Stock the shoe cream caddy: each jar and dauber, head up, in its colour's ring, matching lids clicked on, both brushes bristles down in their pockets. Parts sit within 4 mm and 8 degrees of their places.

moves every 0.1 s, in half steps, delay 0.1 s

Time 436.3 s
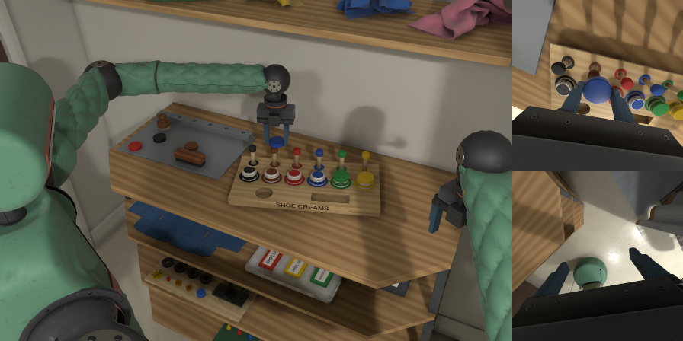C537 R588675411500600500554500416110e567671298 L511712560500600500598500481048e384652567

L588512437
L586522438
L582538442e604524478
L572548449
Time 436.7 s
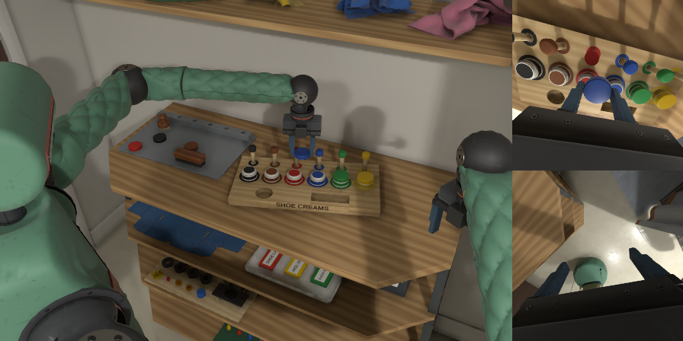C537 R588675411500600500554500416110e567671298 L529717548500600500598500482048e403655564

L550550464
L528544478
L509526493
hold
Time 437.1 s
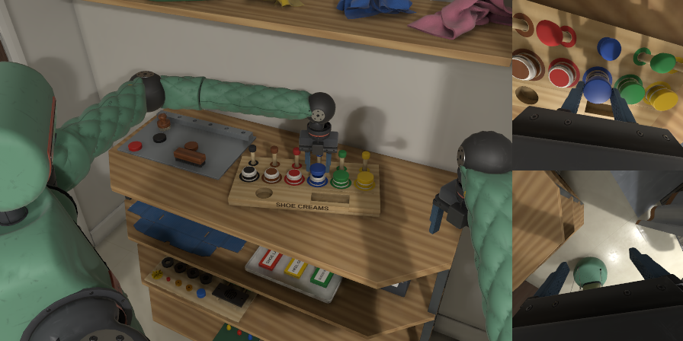C537 R588675411500600500554500416110e567671298 L537726543500600500598500482048e410660561

hold
hold
hold
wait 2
L496496501
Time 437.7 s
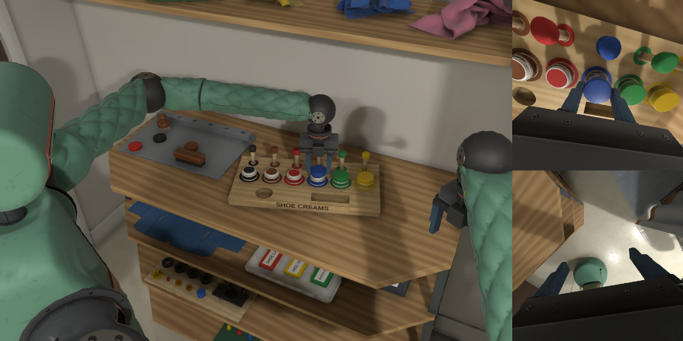C537 R588675411500600500553500415110e567671298 L537726543501600500598499482048e411660561

hold
hold
hold
L499504498
L498508497
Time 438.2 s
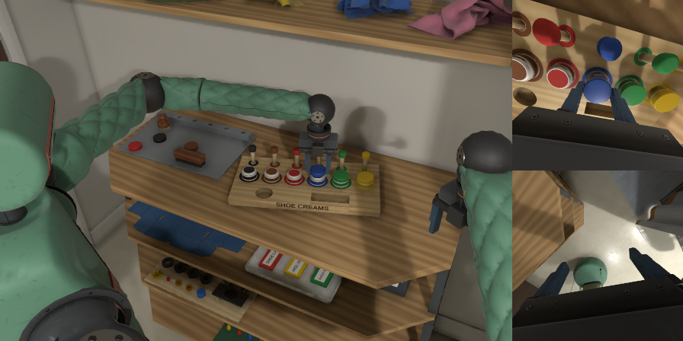C537 R588675411500600500553500416110e567671298 L536726543501600500598499482048e410660561

L498512497
L499510498
L499508498
L497504500500500500510
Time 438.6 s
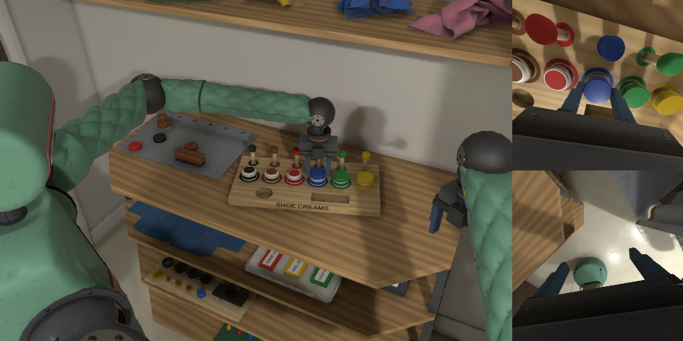C537 R588675411500600500553500416110e567671298 L536729543500600500598500482048e410661561

hold
L497500500
hold
L499496498
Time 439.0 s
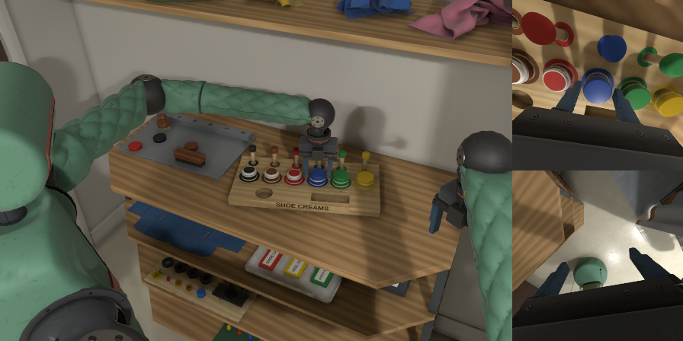C537 R588675411500600500553500416110e567671298 L536730543500600500598500482058e410661561

L499482498
L499472498
L497474500
L497486500
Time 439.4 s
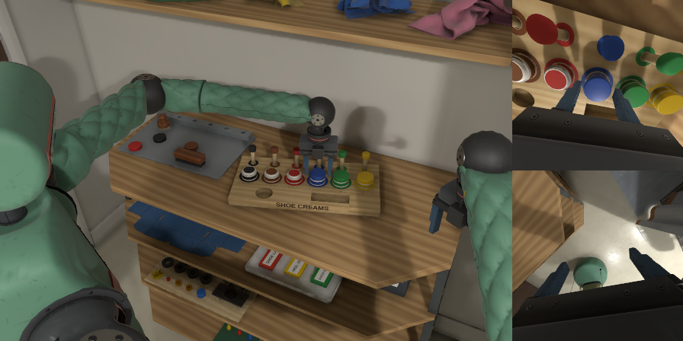C537 R588675411500600500554500416110e567671298 L536727543500600500598500482058e410660561

hold
hold
L499496498500500500462
L499496498e516500495
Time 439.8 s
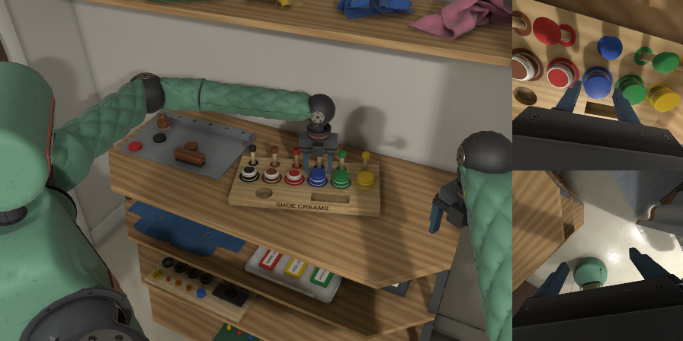C537 R588675411500600500553500416110e567671298 L536726543500600500598500482058e410660561

Le516498495
hold
hold
hold
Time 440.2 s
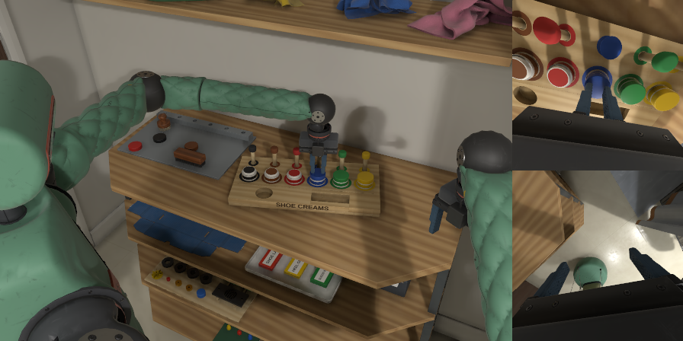C537 R588675411500600500553500416110e567671298 L536726543500600500598500482020e410659561

L497502500
L497508500
L497514500
L499518498
L499526498
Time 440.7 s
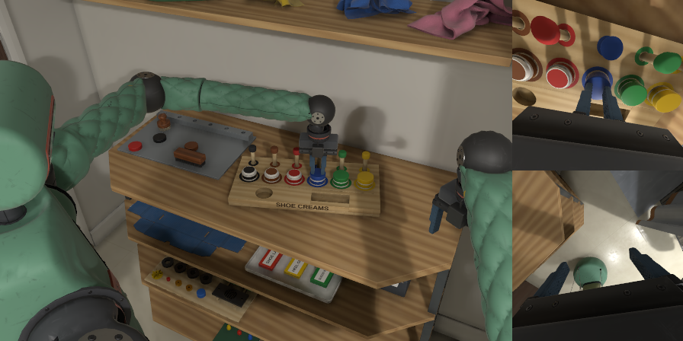C537 R588674411500600500554500416110e567671298 L536726543501600500598499482020e410660561

L497534500
L497534500
L497536500
hold
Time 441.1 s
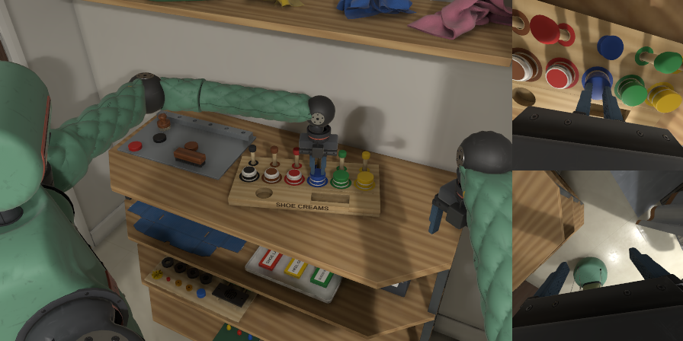C537 R588674411500600500554500416110e567671298 L536727542501600500598500482020e411660561

hold
hold
L497518500500500500500
L497502500
L497494500
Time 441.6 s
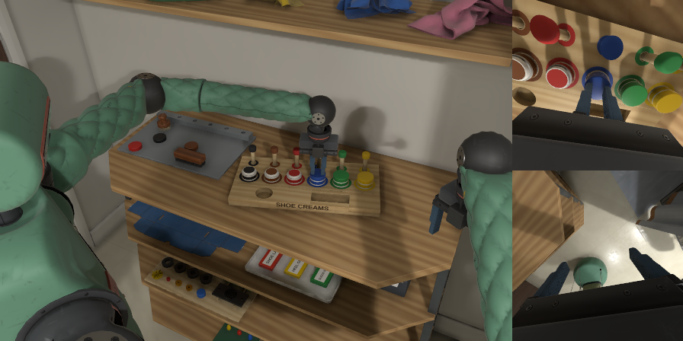C537 R588675411500600500553500416110e567671298 L536727542500600500598500482020e411660561

L493488501
L466476501
L434464503500500497540e451484515
L405470511502500499540
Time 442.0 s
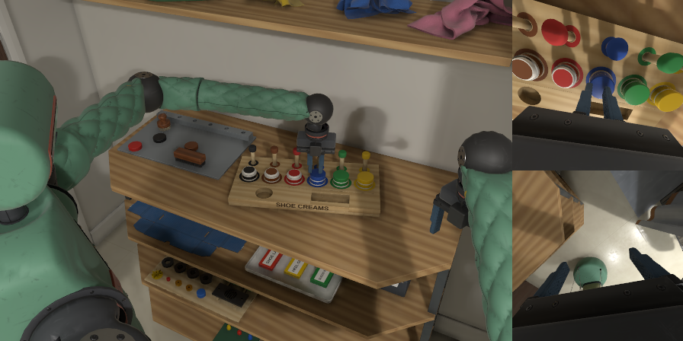C537 R588675411500600500554500416110e567671298 L530723543500600500598500482023e404658563

L388486516500500500540
L380496522
L384498526
L385498531e399490507
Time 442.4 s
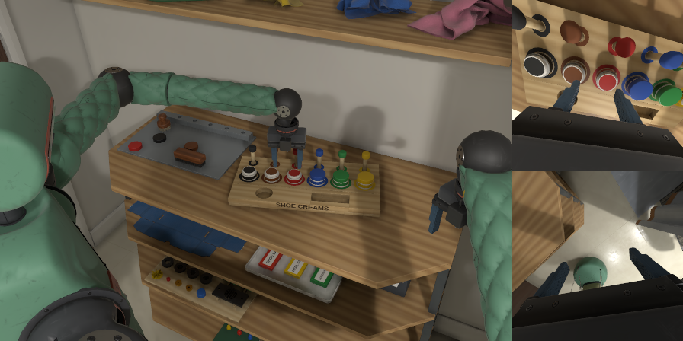C537 R588674411500600500553500415110e567671298 L507721547501600501598500482063e382657567

L382496533
L384494536
L388498538
L392498543
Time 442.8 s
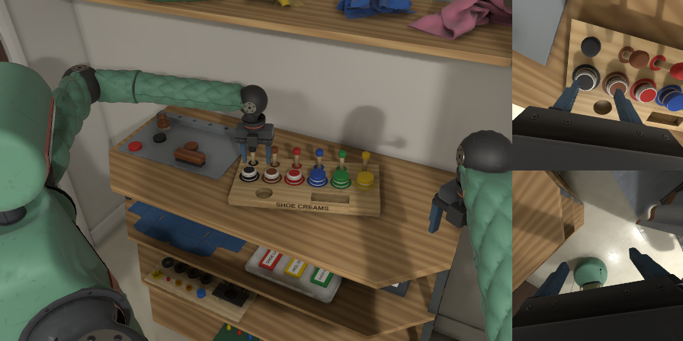C537 R588674411500600500553500415110e567671298 L484721555501600500598500482063e358654566

L390498547
L393498548
L390500550
L392500550
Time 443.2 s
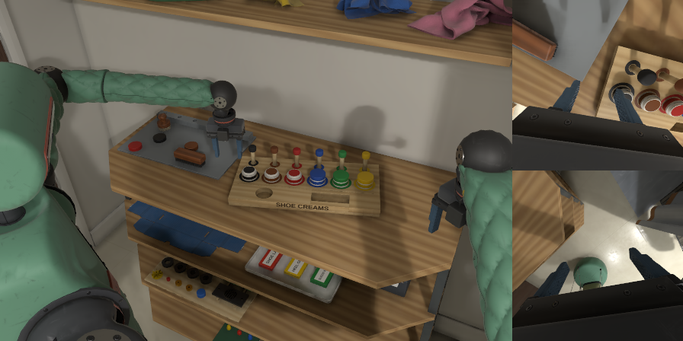C537 R588674411500600500553500416110e567671298 L462722565500600500598500482063e335652562

L395500554
L398502554
L396502555
L394502556
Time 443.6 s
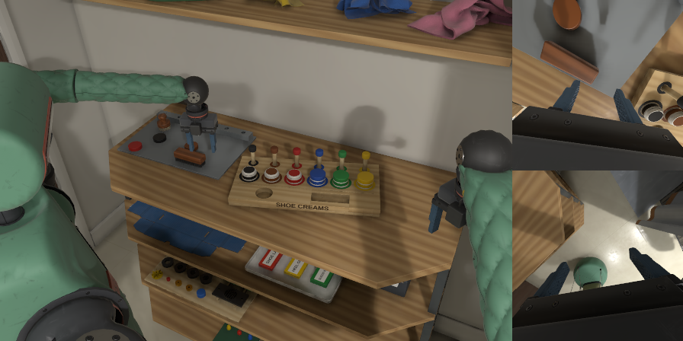C537 R588674411500600500553500416110e567671298 L440723577500600500598500482063e316648555

L397502557
L399504555
L399504555
L396506555
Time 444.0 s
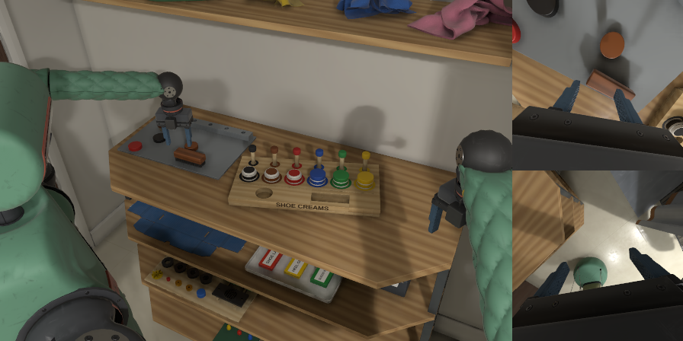C537 R588674411500600500554500416110e567671298 L419724589500600500598500482063e301644547

Re502500509 L398506554500502500500e454492470
L395512554e457496470
L396516552e465496474
L394520549e469494476
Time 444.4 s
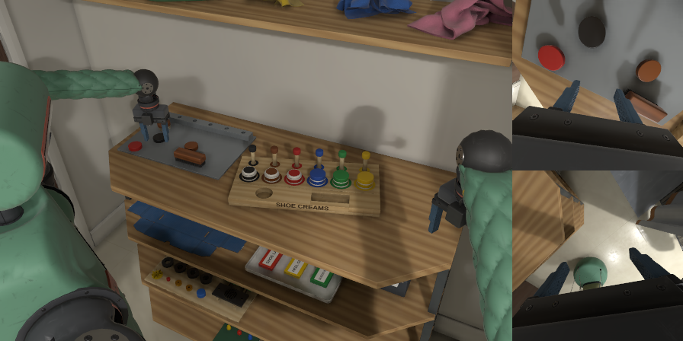C537 R588674411500600500553500416110e567671298 L397727601501600500598499481063e290642539

L400520544
L418522535
L443524524501500502500
L471514512
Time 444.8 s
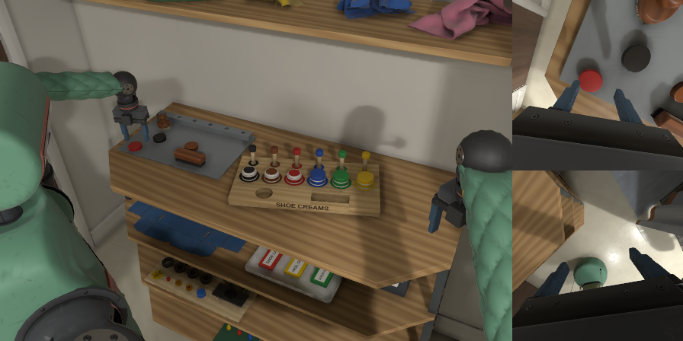C537 R588674411500600500553500415110e567671298 L381732609500600500598500481063e284640535

hold
hold
hold
hold
L499496496
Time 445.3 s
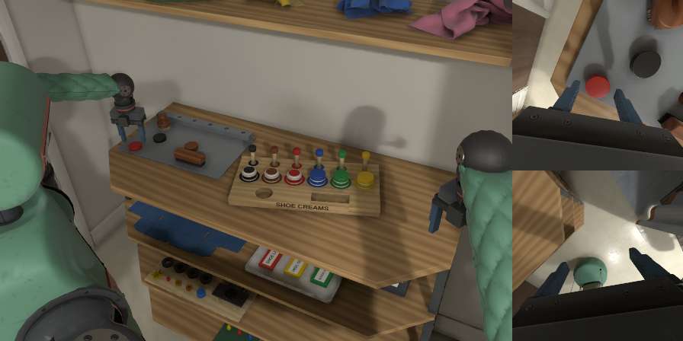C537 R588675411500600500554500416110e567671298 L380733610500600500598500481063e284640534

L499498496
L499504493
L501506492
L499504493
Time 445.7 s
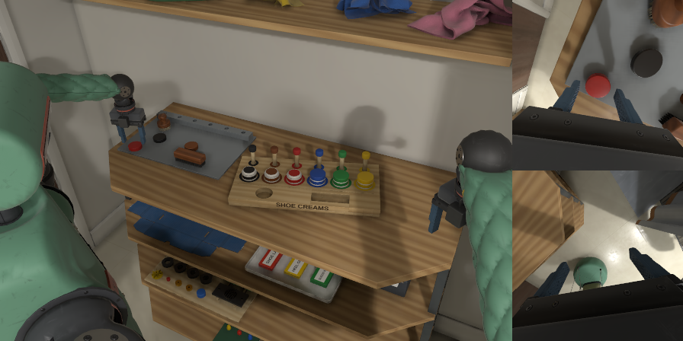C537 R588674411500600500554500416110e567671298 L380735609500600500598500481063e284640534

L499506496
L499516498
L499520498
L499514498
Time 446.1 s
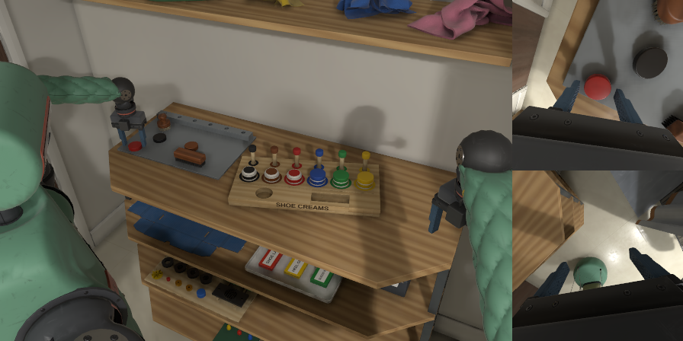C537 R588674411500600500553500416110e567671298 L380738609500600500598500481063e285640535

L500506497
hold
hold
L498494497500500500479
hold
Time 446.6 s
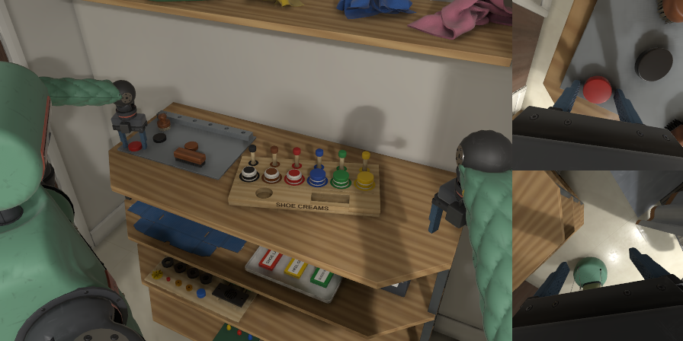C537 R588674411500600500554500416110e567671298 L380739609500600500598500481063e285640535

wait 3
L500496497500500500493
L500496497500500500504
hold
hold
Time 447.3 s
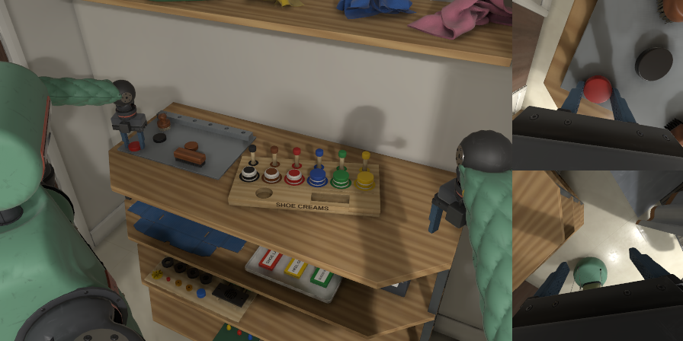C537 R588674411500600500553500416110e567671298 L380739608500600500598500481048e285640535

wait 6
L499496496
hold
hold
hold
L499488498
L505478496
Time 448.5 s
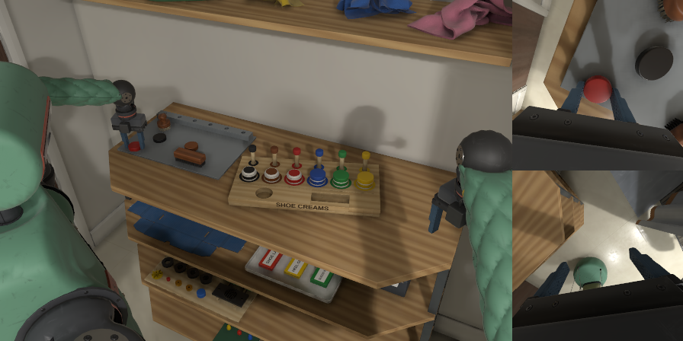C537 R588675411500600500553500416110e567671298 L380739608500600500598500481048e285640535

L525462486
L549452475
L573452461
L592460452
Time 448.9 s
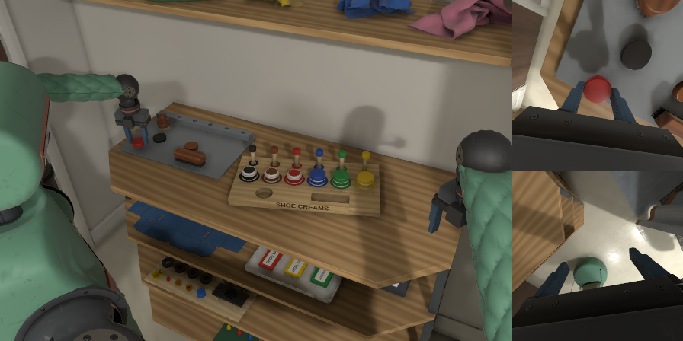C537 R588674411500600500553500415110e567671298 L388731604500600500598500481048e287640537

L601464445
L598468444
L599472441502500499500
L600476440
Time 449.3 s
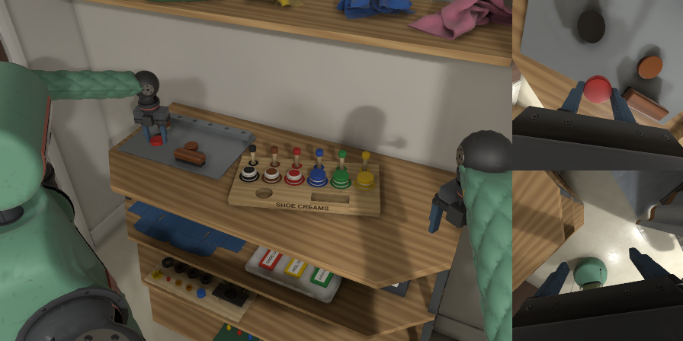C537 R588675411500600500553500416110e567671298 L409725593500600500598500481048e295642543

L598482440
L599486439
L599490439
L599490439
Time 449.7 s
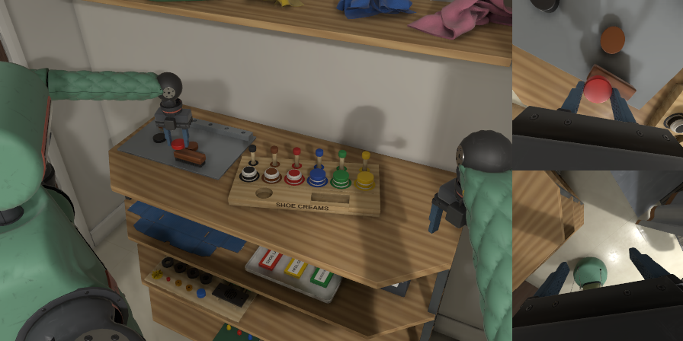C537 R588675411500600500553500416110e567671298 L429722581500600501598500481048e308646551

L599490439e590520544
L602492439e594518543
L603492441e603518542
L603494443e606516539
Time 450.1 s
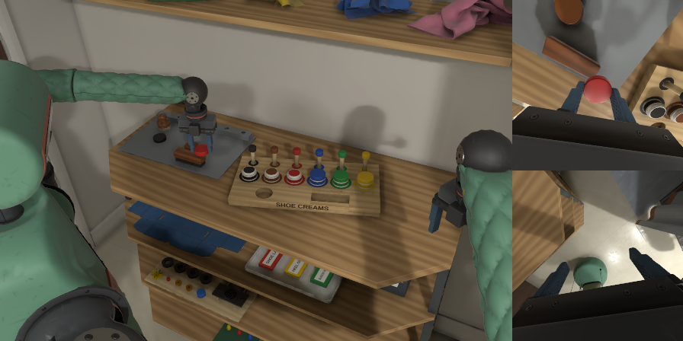C537 R588675411500600500553500416110e567671298 L450721569500600501598500481048e325649559

L604494445
L604494448
L606496448
L605498452
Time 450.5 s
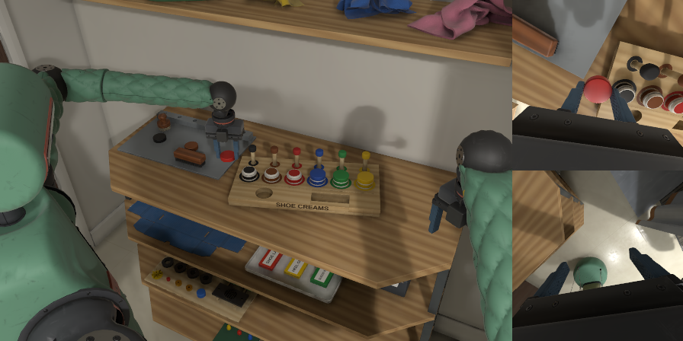C537 R588675411500600500554500416110e567671298 L472721558500600501598500481048e346652565

L608498457
L609498461
L610498466e626514506
L611498470e627512501
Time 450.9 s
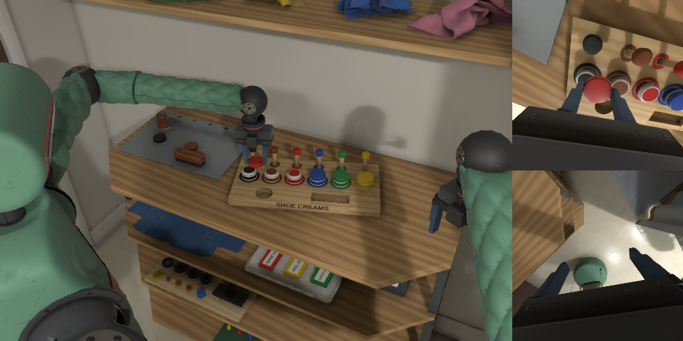C537 R588675411500600500554500416110e567671298 L494722551499600500598501481048e369655567

L612498474500498497500e628512495
L607502478e621516490
L580514486e597518488
L549524492
